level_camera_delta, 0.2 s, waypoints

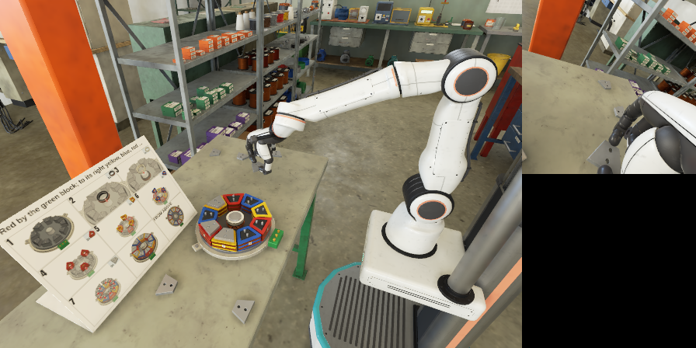R -8 581 858, -4 100 3, -49 -4 87, 19, tips 24 38 155, 24 93 156, 9 64 89, -14 60 79, -31 59 73. Base. Camera 660, 0 58 81, 100 0 0

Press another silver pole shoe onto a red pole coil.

R501496438497482500485t502522491i504479490m500500500r500501500l501500500 B500500500
